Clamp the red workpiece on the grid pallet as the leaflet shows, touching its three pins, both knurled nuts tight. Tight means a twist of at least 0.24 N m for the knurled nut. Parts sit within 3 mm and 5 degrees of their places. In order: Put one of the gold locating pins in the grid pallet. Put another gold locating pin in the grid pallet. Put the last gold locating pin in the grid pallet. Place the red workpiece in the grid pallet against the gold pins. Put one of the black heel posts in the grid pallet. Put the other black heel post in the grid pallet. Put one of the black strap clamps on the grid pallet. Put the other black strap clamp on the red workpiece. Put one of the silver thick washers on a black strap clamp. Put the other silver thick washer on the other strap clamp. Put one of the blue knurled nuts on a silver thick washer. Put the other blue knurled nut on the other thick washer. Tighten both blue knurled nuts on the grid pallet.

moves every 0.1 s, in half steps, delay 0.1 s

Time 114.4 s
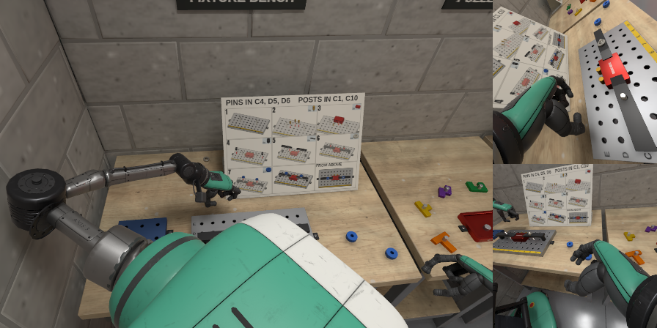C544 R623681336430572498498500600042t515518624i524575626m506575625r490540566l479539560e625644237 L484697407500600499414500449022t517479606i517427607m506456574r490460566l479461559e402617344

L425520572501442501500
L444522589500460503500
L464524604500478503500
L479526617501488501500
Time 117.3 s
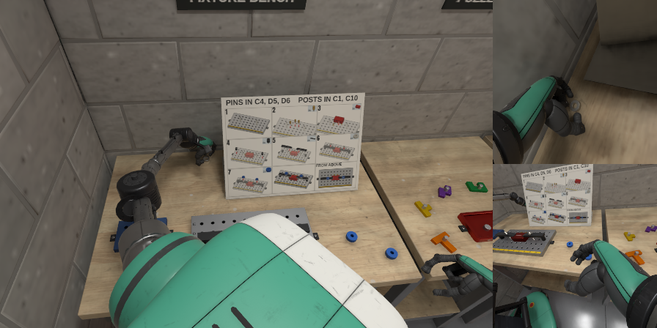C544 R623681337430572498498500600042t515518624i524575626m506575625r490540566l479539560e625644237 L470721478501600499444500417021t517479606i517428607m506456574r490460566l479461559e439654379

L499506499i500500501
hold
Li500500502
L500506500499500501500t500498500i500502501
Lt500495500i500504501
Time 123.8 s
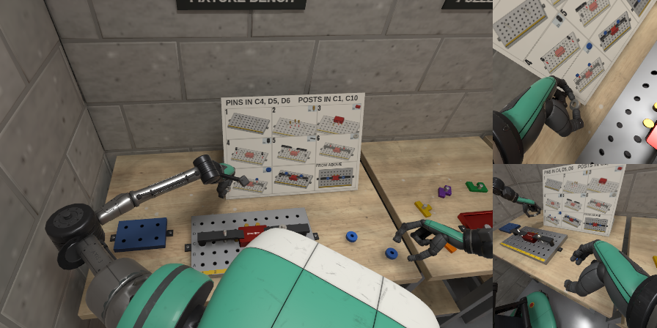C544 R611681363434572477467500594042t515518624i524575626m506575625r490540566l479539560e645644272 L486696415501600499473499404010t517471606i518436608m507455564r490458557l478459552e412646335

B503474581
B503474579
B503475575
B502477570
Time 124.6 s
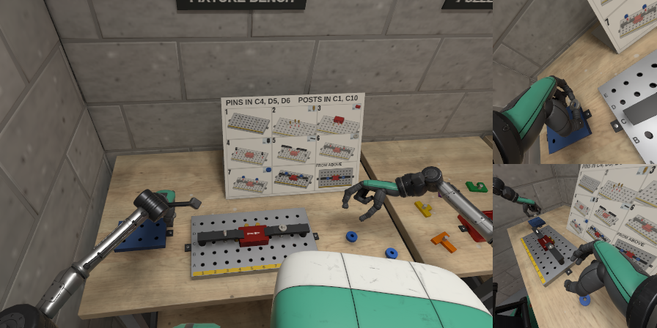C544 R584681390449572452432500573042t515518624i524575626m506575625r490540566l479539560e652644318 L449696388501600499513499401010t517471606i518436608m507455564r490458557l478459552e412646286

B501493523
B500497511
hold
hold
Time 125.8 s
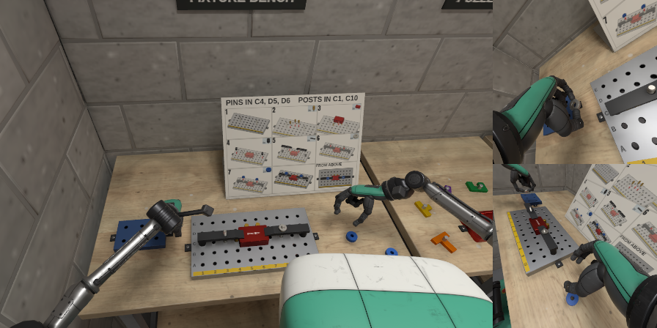C544 R588697389475593474427500569048t515515624i524578626m507579625r490540566l479539560e659642312 L465695382501600499523499403010t517471606i518436608m507455564r490458557l478459552e419653293

R533566480539498463500 L630498494500494500500
R522546485529498475500 L616500497500494500500
R511524492514500486500 L578512497
R504506499506500494500 L540522498
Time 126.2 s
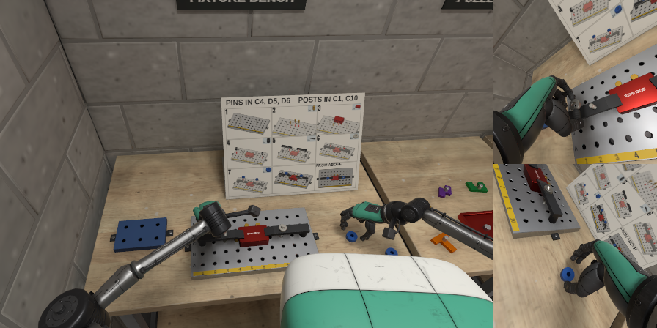C544 R595710387499600499427500568048t515515624i524578626m507579625r490540566l479539560e662642306 L491696381500600499527499404010t517471606i518436608m507455564r490458557l478459552e429660307

L513520499
hold
R499500499 L499500499500500500500t500499500
hold
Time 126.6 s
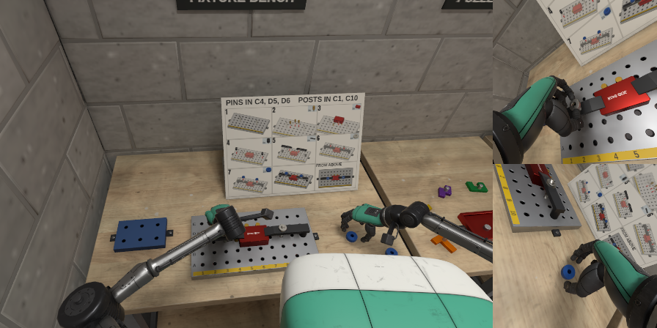C544 R595710387500600500427500568048t515515624i524578626m507579625r490540566l479539560e662642306 L494699381500600499528499404010t517471606i518436608m507455564r490458557l478459552e430661308

R500502500
R500512506499500501500 L494498497503500503500
R500524508 L489498497506500506500
R500528506497500500500 L492502497
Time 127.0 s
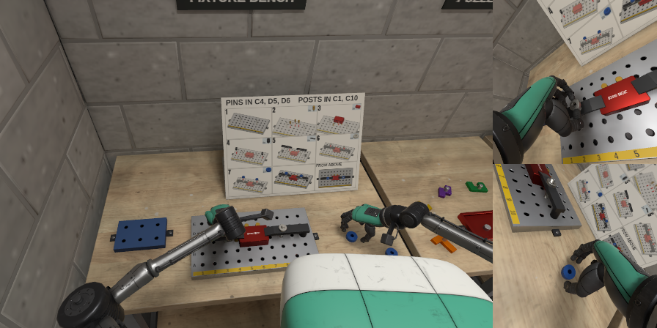C544 R595712387499600500427500568048t515515624i524578626m507579625r490540566l479539560e661643307 L493698381499600500528501404011t517471607i518436607m507455564r490458557l478459552e430661307

R500526503 L496504498
R499516501 L500506500
L500506500
L501508499
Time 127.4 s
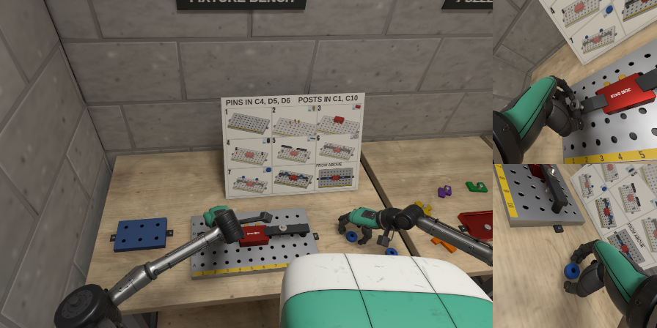C544 R595716388499600498427501568048t515515624i524578626m507579625r490540566l479539560e661644308 L492700381497600501528502404011t517471607i518436607m507455564r490458557l478459552e430661307

R501498499 L499510499
L500512500
L500514500
L501516499
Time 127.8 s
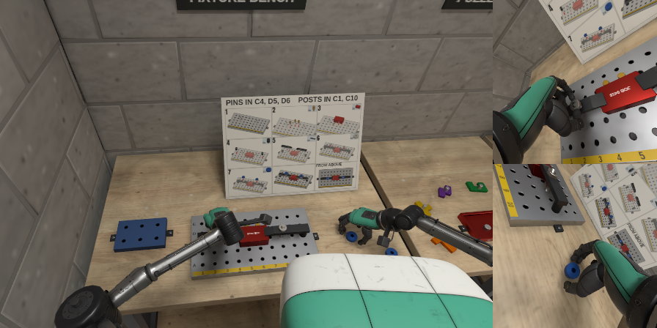C544 R595716388499600499427501568048t515515624i524578626m507579625r490540566l479539560e661644308 L492702381497600501528502404011t517471607i518436607m507455564r490458557l478459552e430662306

L500514500
L500508500
hold
hold
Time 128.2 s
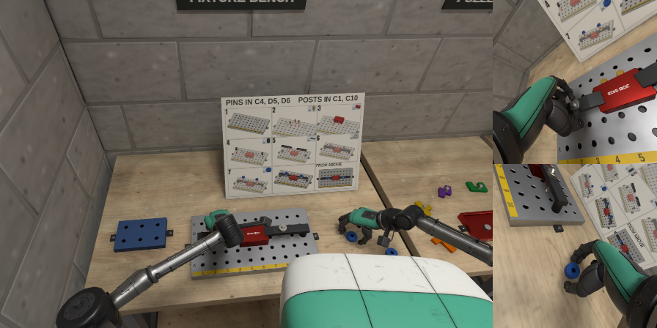C544 R595716388499600499427500568048t515515624i524578626m507579625r490540566l479539560e661644308 L492704381498600502528502404010t517471607i518436607m507455564r490458557l478459552e430663306

R499500501t500506500i500494500m500495500 Li500502499
Lt500500501i500501500
R499498501i500494500m500495500 Lt500501500i500499500
Rt500504500i500494500m500495500 L499498499t500502500i500498500
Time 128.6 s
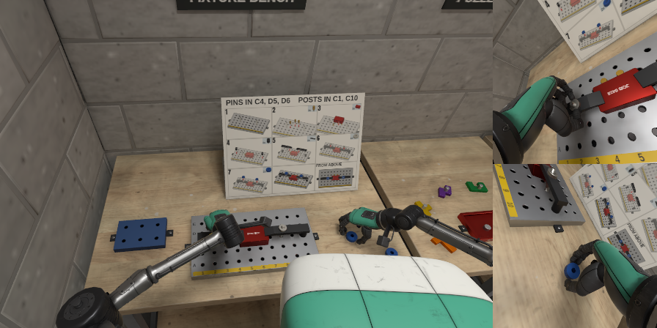C544 R595716388499600499427501568038t515520624i524572626m506574625r490540566l479539560e661644308 L492704381498600501528502404011t517471607i518435608m507455564r490458557l478459552e430663306

Rt500504500i500494500m500495500 L499482499t500503501i500498500
Ri500493500m500495500 L497462503t500504501i500497500
Rt500499500i500496500m500495500 L484450521t499506500i499494500m500501504r500501502l500501502e494474508
Ri500499499m500495500 L465448542m500500506r500501504l500500503
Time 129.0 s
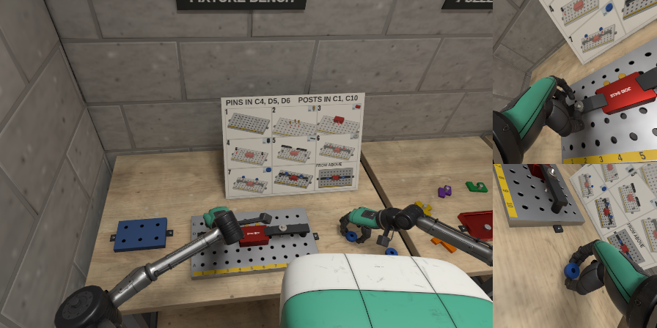C544 R595716388499600499427500568032t515521625i524568626m506568625r490540566l479539560e661644308 L491698382497600501528502404017t517476607i518431608m507456565r490458558l478459552e429660307

Rm500495500 L445444561m500500506l500501503
Rm500495500 L433444575m500500506l501503504
R500498500t500506499i499496499m500499499 L427444580i499499500r500500502l501502504
R500492500t501513498i499493499m500497498r500500498l500501498 L429444579m500501503r500500502
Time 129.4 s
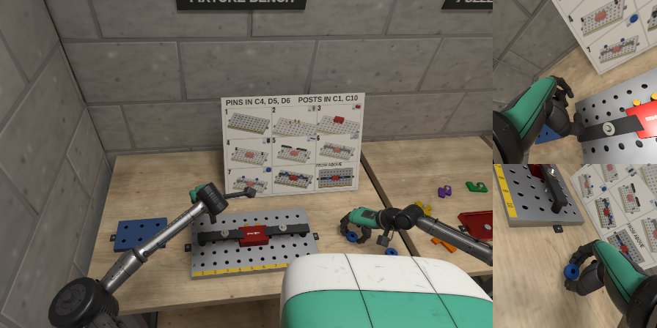C544 R595716388499600499427501568031t515519625i524567625m506565626r490540566l479539560e661644308 L478686397498600501528502404022t516479607i517428608m507456572r490459562l478462557e429655310

R500472500t501518496i499491498m499495497r500500497l501500497 L436448572r500500502
R496452498t501514498i499493499 L443454562m500500501r500500502l500500502
R473438490501498501500i499492498r500500497l501501497 L457466547r500500502
R444436479501494501500t501514497i499491498m500494498r500500497l501500497 L470476532503498500500
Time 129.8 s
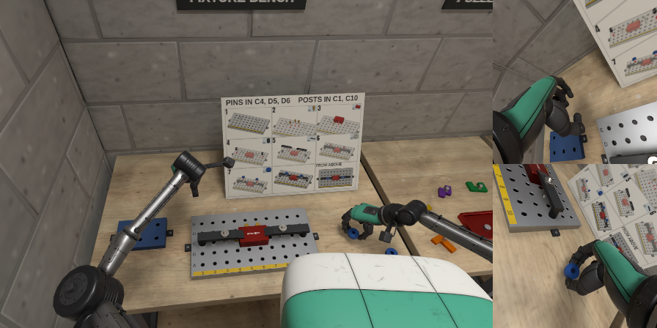C544 R593708388499600499427500568029t515522625i524566626m506565625r490540563l479539556e661642307 L466677410498600501527501404022t516479607i517427608m507457574r490459564l478461559e431651314

R410454467500490500500t501516496i499490497m500493497 L484488515
R383472459499488501500t501518495m500492497r500500497l500500498e478500546 Lr500501501
R371482455499488501500l500500498e469506557 Le497494500
R368480457500488500500t502518496r500501497e462510564
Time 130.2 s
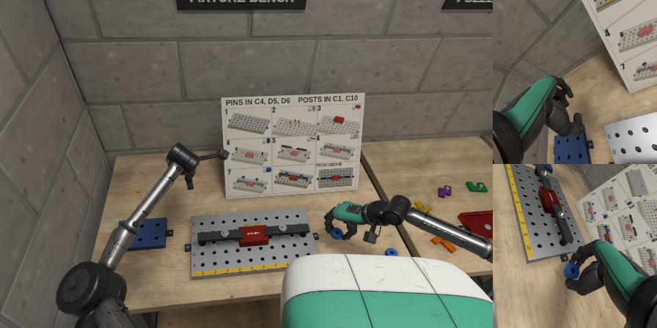C544 R571700380499600499422500562028t514522624i524565625m506565625r490540559l479540553e657642315 L464676412498600501528502404022t516479607i517427608m507456574r490460566l478461560e432650315

R368480463499486501500l500501498
R368482472499486501500
R367480483501488501500i498490497m500493498r499501499
R366482493501488501500
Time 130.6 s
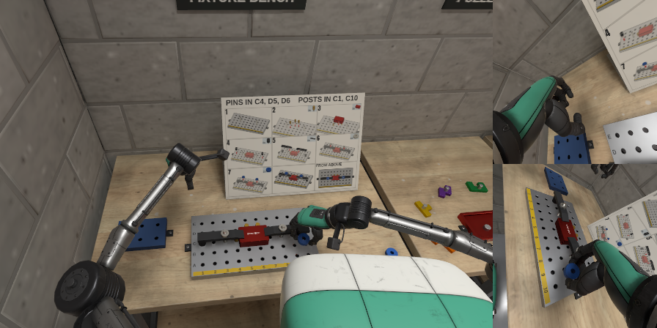C544 R543697373499600499416500554028t514522624i524565625m506565625r490541557l479541552e644645332 L464675412498600502528502404022t516479607i517427608m507456574r490460566l478461560e431649315

R366482504500486503500r499501499l500501499e398504576
R367480511500486503500
R367480520501488501500
R368482524501488501500r500502499
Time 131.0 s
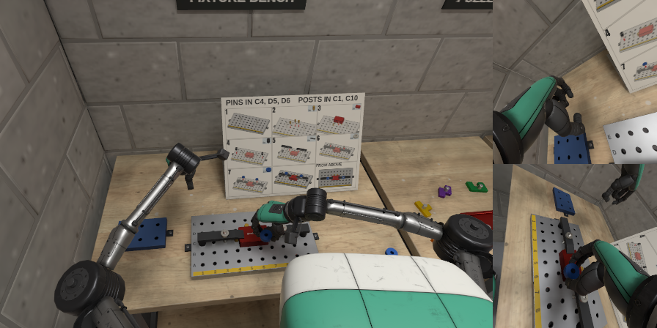C544 R515693376499600499411500546028t514522624i524565625m506565625r490542556l478542551e620646346 L464676412498600502528502404022t516479607i517427608m507456574r490460566l478461560e431649315

R375484526501488501500 L500498500
R389488523501490501500e389492520
R426502518501494501500
R463516510
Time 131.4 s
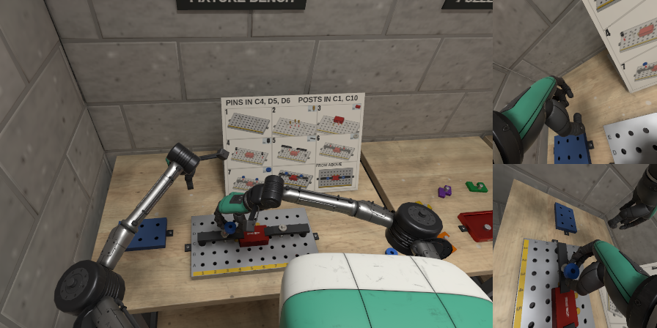C544 R492691380500600498408500539028t514522624i524566625m506565625r490543556l478542551e597645351 L464675412498600502528502404022t516479607i517427608m507456574r490460566l478461560e431649315

R491518505
hold
hold
hold
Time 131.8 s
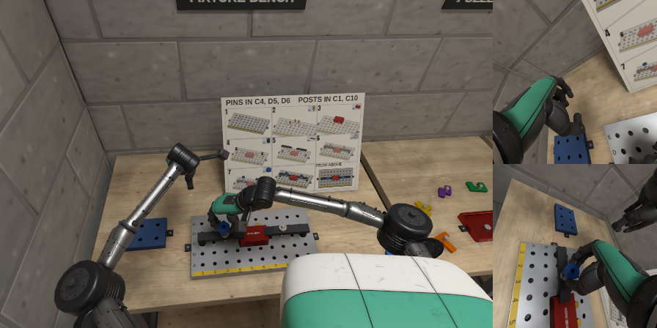C544 R491694381499600499408499539028t514522624i524565625m506565625r490543556l478542551e596647350 L464675412498600502528502404022t516479607i517427608m507456574r490460566l478461560e431649315

hold
hold
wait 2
L499498499
hold
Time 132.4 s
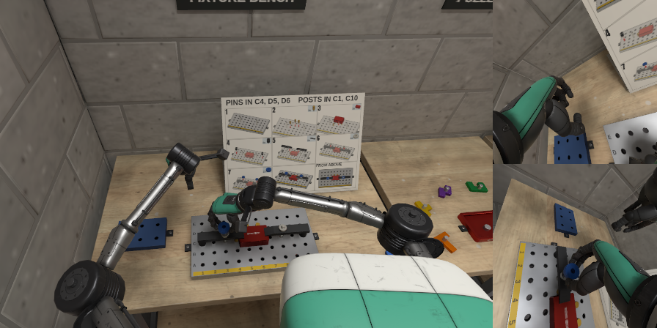C544 R491694381499600499408499539028t514522624i524565625m506565625r490543556l478542551e596647350 L464675412498600502528502404022t516479607i517427608m507456574r490460566l478461560e431649315

hold
hold
R501502501497500500500
R504504502496500501500
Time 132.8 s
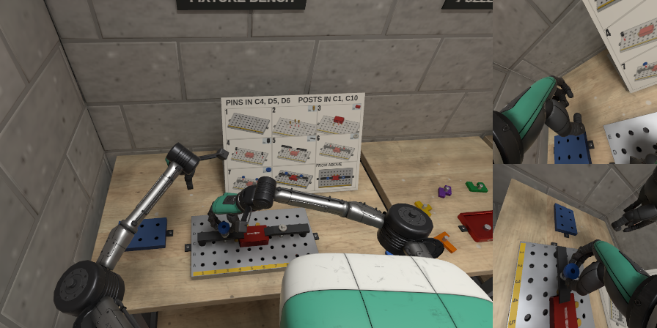C544 R491694381499600498408500540028t514522624i524565625m506565625r490543556l478542551e596647350 L464675412498600502528502404022t516479607i517427608m507456574r490460566l478461560e431649315

R504506502496500501500
R503506500
R500506500
R499506499
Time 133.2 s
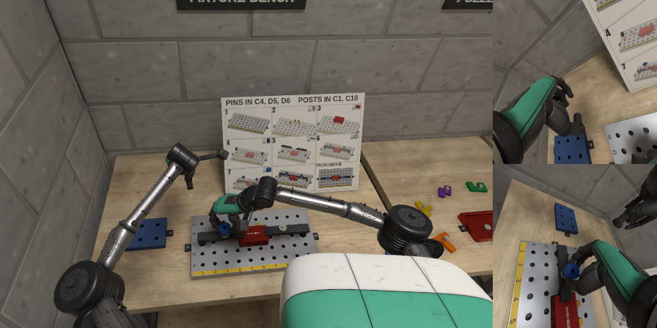C544 R492695381498600496408500540028t514522624i524565625m506565625r490543556l478542551e596648350 L464675412498600502528502404022t516479607i517427608m507456574r490460566l478461560e431649315

R500504500
R500504500500506500500
R501502499500536500500
R501502499500570497500
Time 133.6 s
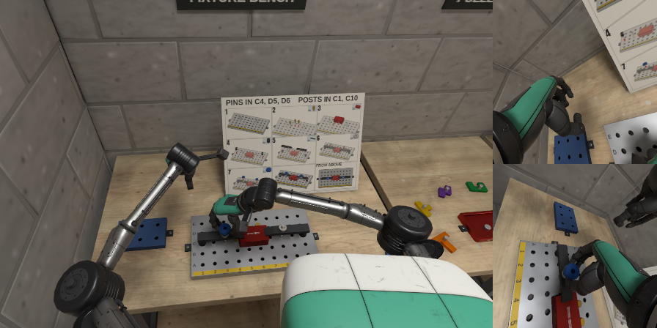C544 R492696381498600497413500549028t514522624i524565625m506565625r490543556l478542551e597648350 L464675412498600502528502404022t516479607i517427608m507456574r490460566l478461560e431649315

R501504499499594499500 L500500500
R502504496499606499500e453494500
R502504496500610497500
R500504494500606497500
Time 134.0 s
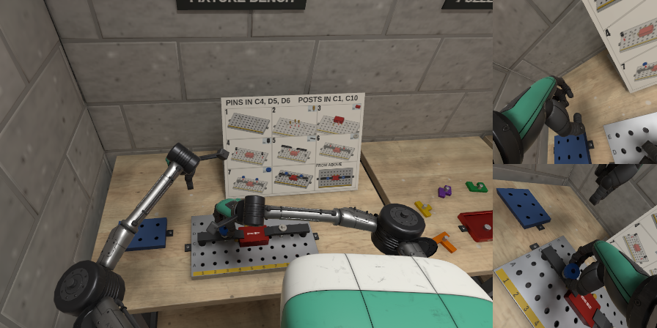C544 R492696381496600499467500594028t513522624i524565625m506565625r490543556l478542551e588647350 L464675412498600502528502404022t516479607i517427608m507456574r490460566l478461560e431649315

R500504494501572499500t504517496i498489497
R499504496501530499500
hold
hold
